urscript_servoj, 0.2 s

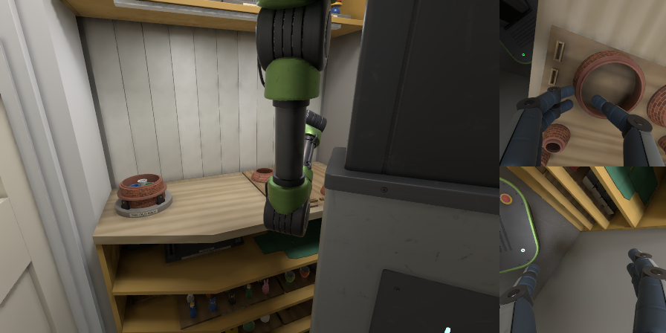R joints -25 -26 122 11 -105 26, 310 -108 737, 45 8 -89, 89 -4 45, 126, tips 0 -75 146, 12 74 147, -12 74 147. L joints 0 -2 130 -33 -100 -138, 438 283 903, 0 0 -100, 56 83 0, 25, tips 0 22 145, 12 -21 147, -12 -21 146. Torso joints 585. Base. Camera -397 110 1239, 87 37 -32, 39 -92 0
servoj([-0.4414, -0.4567, 2.1209, 0.1881, -1.8334, 0.4618]) # right
rq_move(0) # right
set_thumb([0.000, -0.075, 0.146]) # right
set_index([0.012, 0.074, 0.147]) # right
set_middle([-0.012, 0.074, 0.147]) # right
servoj([0.0079, -0.0435, 2.2618, -0.5719, -1.7442, -2.4076]) # left
rq_move(204) # left
set_thumb([0.000, 0.022, 0.145]) # left
set_index([0.012, -0.021, 0.147]) # left
set_middle([-0.012, -0.021, 0.146]) # left
set_torso([0.585])
set_base([0.000, 0.000, 0.0000])

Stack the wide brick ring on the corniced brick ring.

servoj([-0.0034, -0.0785, 2.2336, -0.5719, -1.6961, -2.3654]) # left
set_index([0.012, -0.020, 0.147]) # left
